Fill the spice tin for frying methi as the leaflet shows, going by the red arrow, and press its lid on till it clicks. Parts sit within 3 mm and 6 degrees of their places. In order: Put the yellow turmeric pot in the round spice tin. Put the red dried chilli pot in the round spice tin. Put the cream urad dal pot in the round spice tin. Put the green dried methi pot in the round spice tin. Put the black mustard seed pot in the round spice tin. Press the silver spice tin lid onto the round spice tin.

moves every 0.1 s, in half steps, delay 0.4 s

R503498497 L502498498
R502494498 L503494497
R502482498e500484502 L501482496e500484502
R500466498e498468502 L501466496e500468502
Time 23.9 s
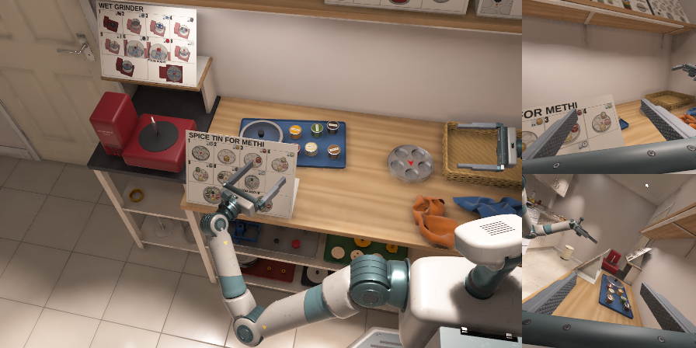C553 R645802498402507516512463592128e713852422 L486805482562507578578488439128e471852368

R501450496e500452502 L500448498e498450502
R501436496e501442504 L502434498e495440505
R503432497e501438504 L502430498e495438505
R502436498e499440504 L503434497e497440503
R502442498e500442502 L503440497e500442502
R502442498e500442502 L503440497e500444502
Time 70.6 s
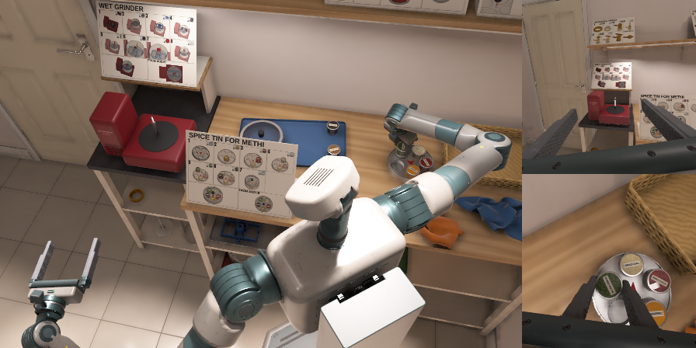C553 R621864547528594521558500419050e658779473 L351775405504507600599488497128e406822303

R500500497
hold
hold
R500500497500500500510
hold
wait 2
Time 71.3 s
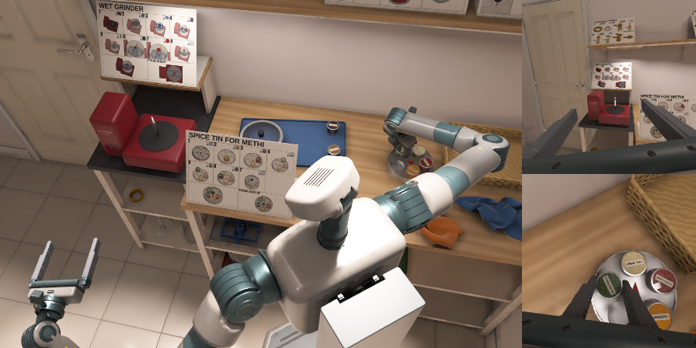C553 R621867547528594521558500419050e657781473 L351775405504507600599488497128e406822303

R500484500
R498460501
R482438510500494500500
R454428524498484501500
R428434539498472501500
R406450550498464501500
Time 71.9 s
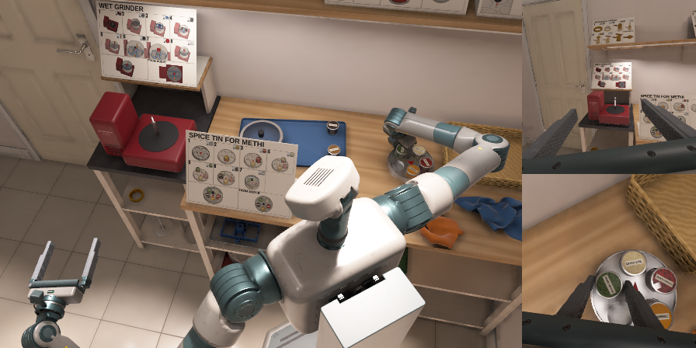C553 R621867547529594521558500419060e657781473 L351775405504507600599488497128e406822303

R394470558500458500504
R388484561500454500500
R387492562500452500500
R387496562500452500500
R384496562500452500500
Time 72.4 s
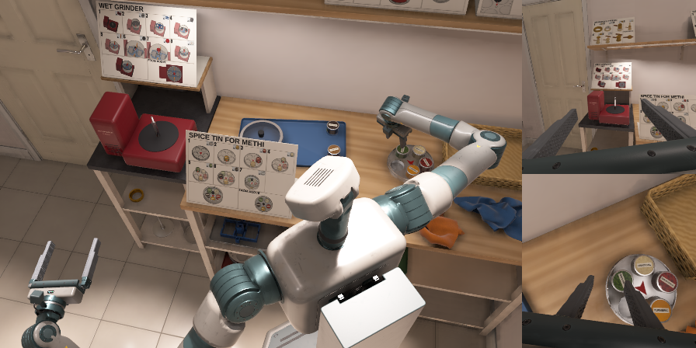C553 R611856552525594523568500427060e654781477 L351775405504507600599488497128e406822303

R384496562501452502500
R384498562501452502500
R385498560501452502500
R385500560500452500500
R387504559500452500500
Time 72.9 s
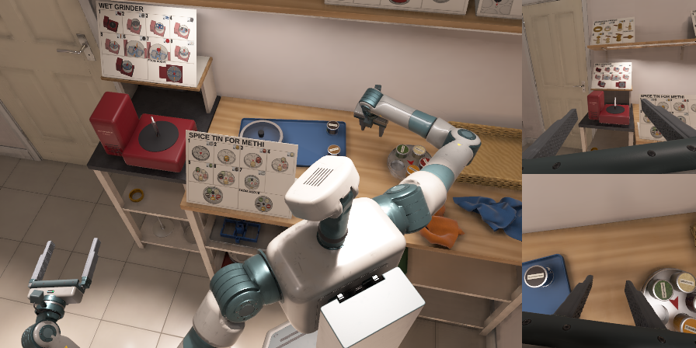C553 R589854565517594529588499452064e639789487 L351775405504507600599488497128e406822303

R397510553501458502500
R415518543501468502500
R443518529501478502500
R469514516
hold
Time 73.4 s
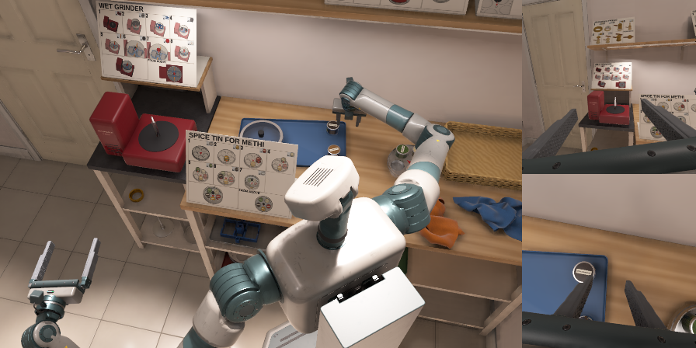C553 R566854577506594532599499484064e622793496 L351775405504507600599488497128e406822303

hold
R499498498
hold
hold
R502518499
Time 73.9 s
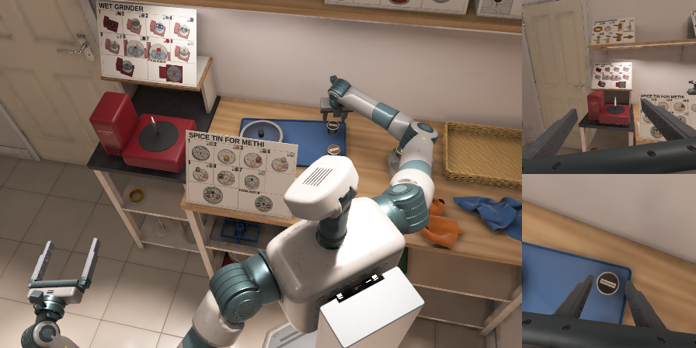C553 R554857584501595533600500499064e613795500 L351775405504507600599488497128e406822303

R503538500
R503550500
R503548500
R503538497
R502524499
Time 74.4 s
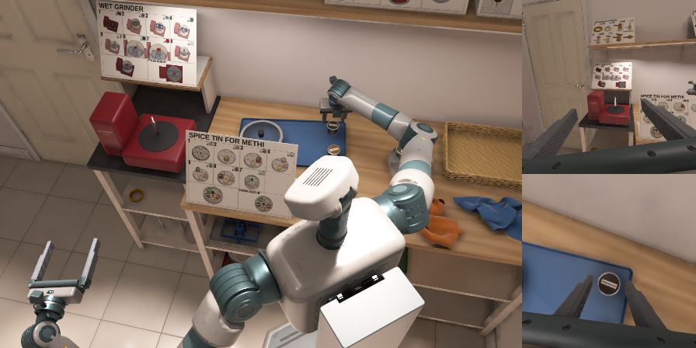C553 R554859584500594533600500499064e612795500 L351775405504507600599488497128e406822303

R502512499
hold
hold
hold
R502498499500500500475
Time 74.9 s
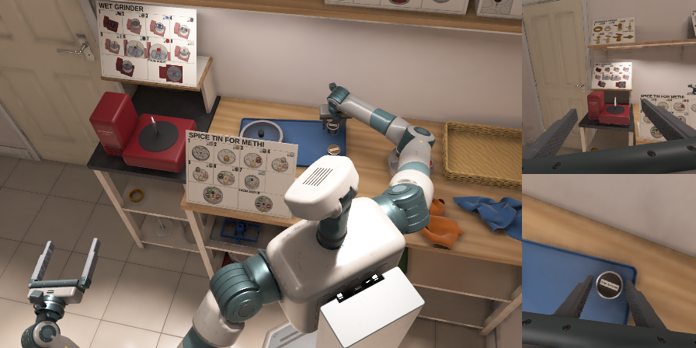C553 R554867584500594533600500499064e611799499 L351775405504507600599488497128e406822303

hold
hold
hold
hold
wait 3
R502484499
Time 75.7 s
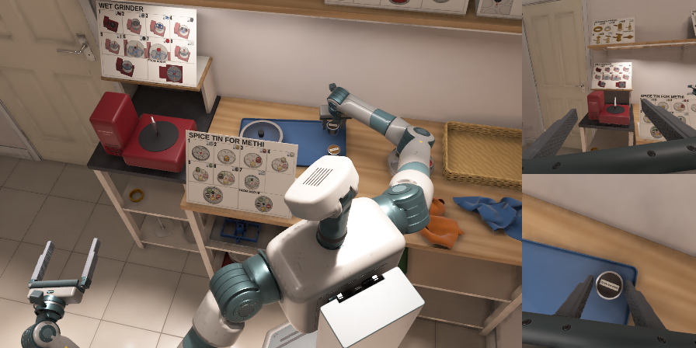C553 R554867584501594533600500499051e611799499 L351775405504507600599488497128e406822303

R502458499
R512430489
R532410472
R559412451500498500500
R581430432500496500500
R598454417
R607474409498496501500
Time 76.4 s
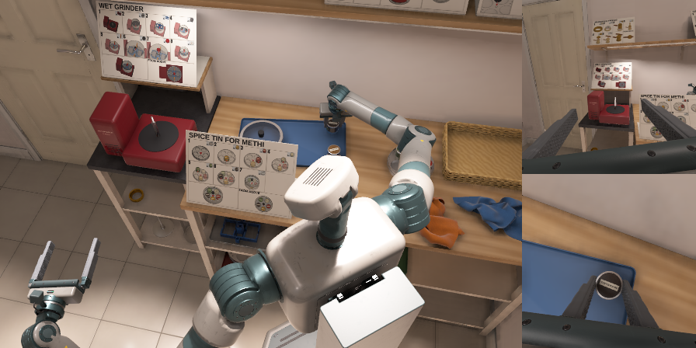C553 R554863584500594533600500499050e612797499 L351775405504507600599488497128e406822303

R608488405497496500500
R610494404497496500500
R610498404497496500500
R611500403
R611498403498496501500
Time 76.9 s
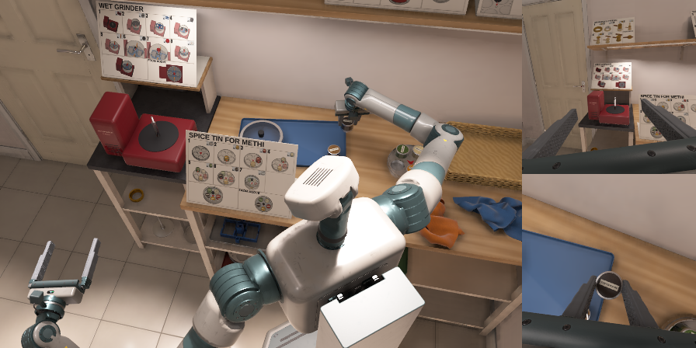C553 R567850573500594534600500501050e633790492 L351775405504507600599488497128e406822303

R610500401
R609502402500496500500
R606508405499496498500
R593516415
R574528435497496500500
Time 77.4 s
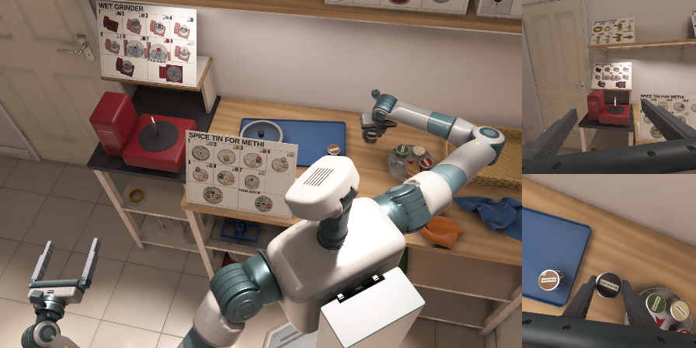C553 R591849552499594534600500503050e656776476 L351775405504507600599488497128e406822303

R548528455
R529520475
R514508488500500500500
hold
hold
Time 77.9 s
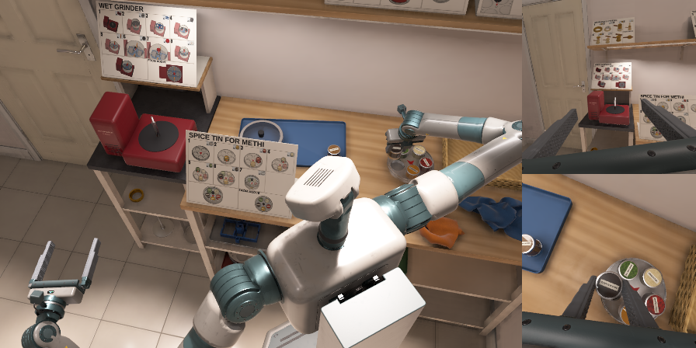C553 R610852535498594534600500506050e669754462 L351775405504507600599488497128e406822303

hold
hold
R500520497
R500540497
R500552497
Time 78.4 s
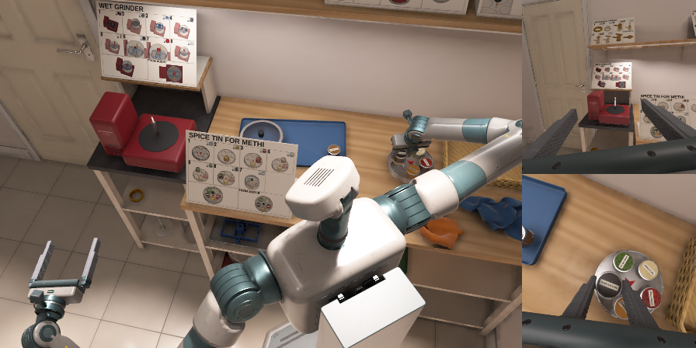C553 R614855532498594533600500506050e670751460 L351775405504507600599488497128e406822303

R502550499
R500542497
R502536496
R500524497
R500516497
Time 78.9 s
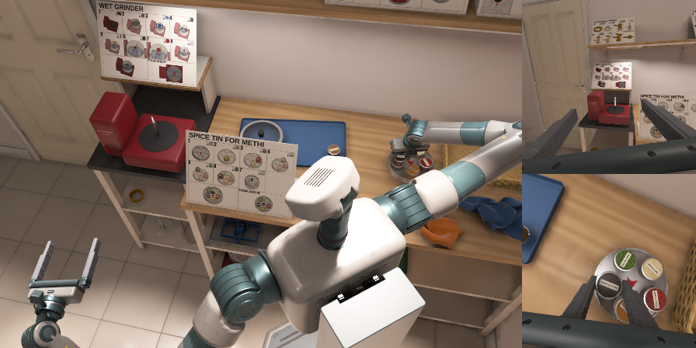C553 R614861532498594533600500506050e670754461 L351775405504507600599488497128e406822303

hold
hold
hold
hold
R502500499500500500510
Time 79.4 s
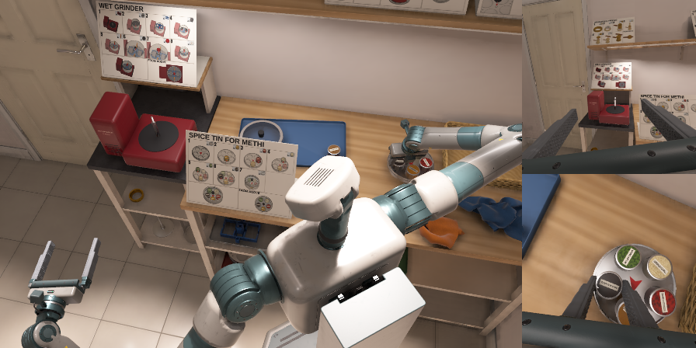C553 R614867532498594533600500506050e669758462 L351775405504507600599488497128e406822303

hold
hold
hold
R499482498
R499456498
R484428503500498500500
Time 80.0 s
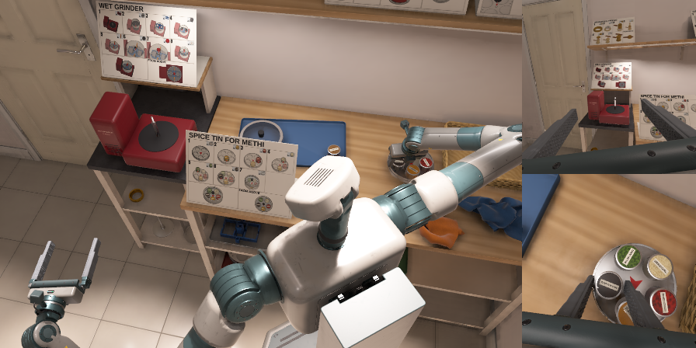C553 R614868532498594533600500506060e669758462 L351775405504507600599488497128e406822303

R460408511500494500500
R428410521500488500500
R399426530500486500500
R377452536501482502489
R364474539501482502500e442608564
R361488542501482502500e426610573
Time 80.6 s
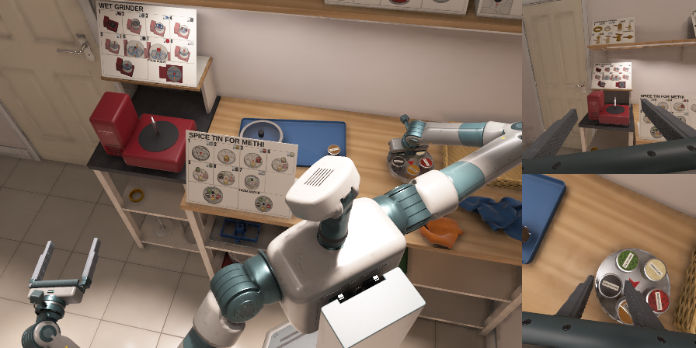C553 R611859533498594533600500507060e669755462 L351775405504507600599488497128e406822303

R358494542500482500500
R356496541500482500500
R356496541503482500500
R356496541503482500500
R357496540503482500500
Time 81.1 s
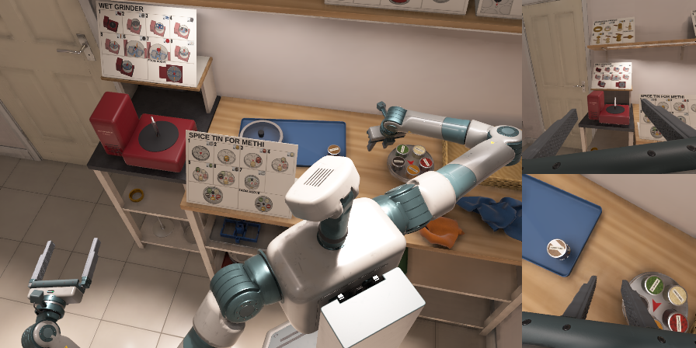C553 R588849540494594533598500519049e662771471 L351775405504507600599488497128e406822303

R358496542501480502500
R358498542501480502500
R358496542501482502500
R357498540503482500500
R359498539503482500500
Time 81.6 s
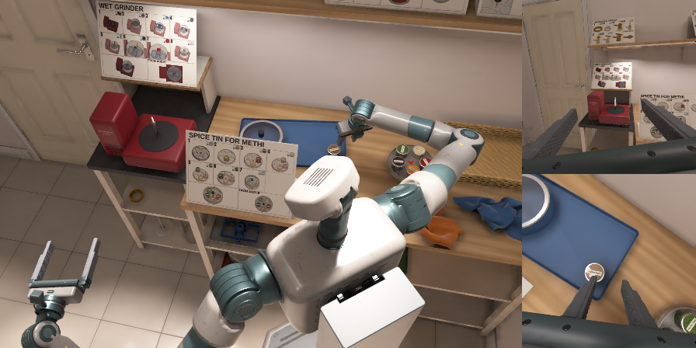C553 R559849549490594532595500531049e641789486 L351775405504507600599488497128e406822303

R359496539503482500500
R358496542501482502500
R358496542501482502500
R358496542501482502500
R360498540503482500500
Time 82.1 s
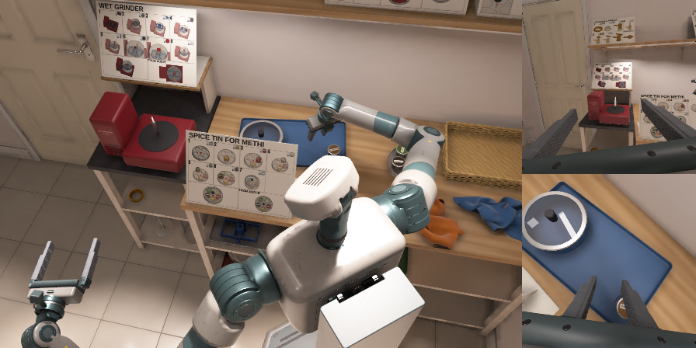C553 R531849557485594530590500543049e615797498 L351775405504507600599488497128e406822303

R361500539503482500500
R364504539503482500500
R377510536503484503500
R402516530503486503500
R433520521
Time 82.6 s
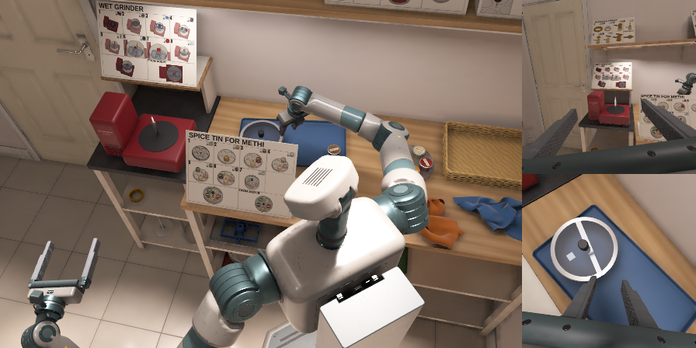C553 R502849566482594528584500554049e588797505 L351775405504507600599488497128e406822303

hold
hold
R498500501
hold
hold
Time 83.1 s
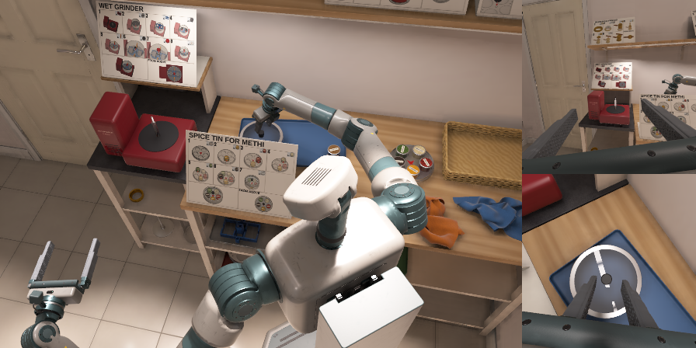C553 R479852573478594526578500563049e564794506 L350775405504507600599488497128e406822303

hold
R503518500500500500490
R506538500
R506550500
R504550499
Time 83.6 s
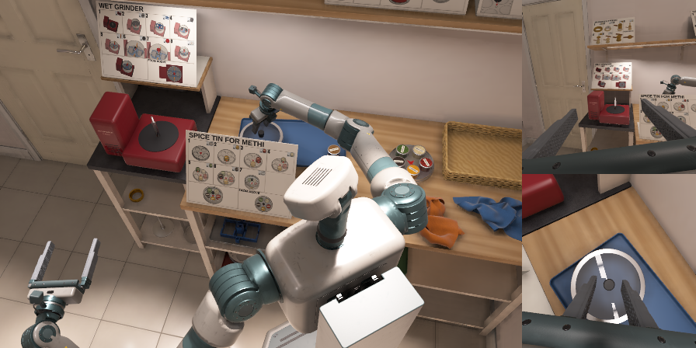C553 R476853573478594527578500563049e561794506 L351775405504507600599488497128e406822303

R503538497
R502524499
hold
hold
hold
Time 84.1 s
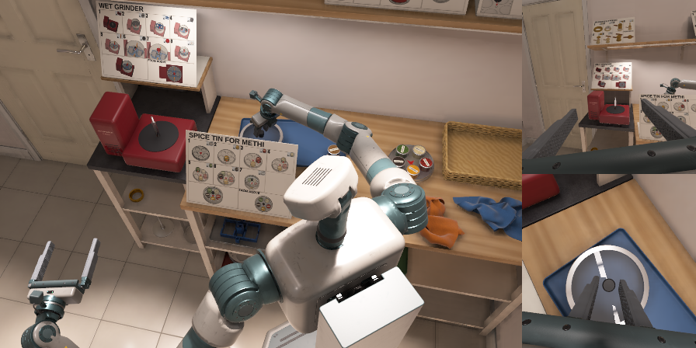C553 R477860574478594527578500563039e561796505 L351775405504507600599488497128e406822303

hold
R503498497500500500473
hold
hold
hold
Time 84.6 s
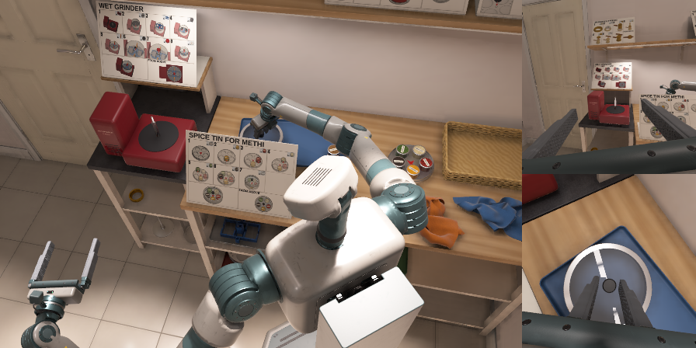C553 R477863574478594527578500563039e560797504 L351775405504507600599488497128e406822303

R503484500
R504458499
R517426495500504500500
R542402490500508500500
R574402481500516500500
R607422473500520500500
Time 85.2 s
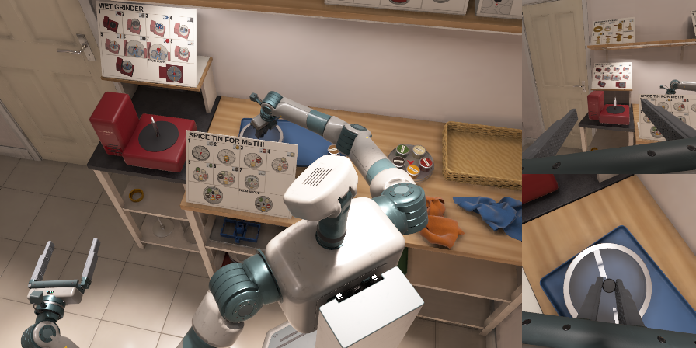C553 R477862574478594527578500563025e560797504 L351775405504507600599488497128e406822303

R630450469498524501500
R643474466498524501500
R648488463498526501500
R650494462499526498500
R651496460499526498500
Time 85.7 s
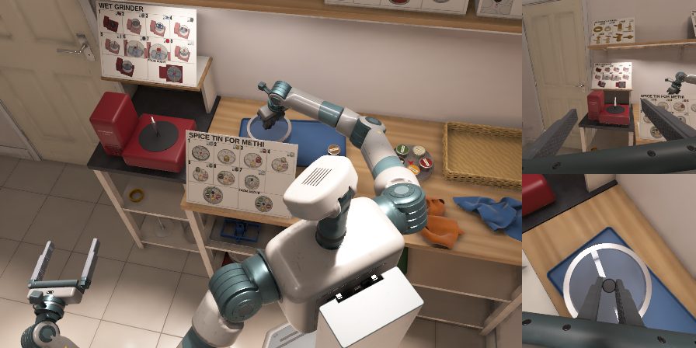C553 R488846571480594530583500556025e572793507 L351775405504507600599488497128e406822303

R651498460499526498500
R650498462500526500500
R650498462500526500500
R650498462499526498500
R651498460499526498500
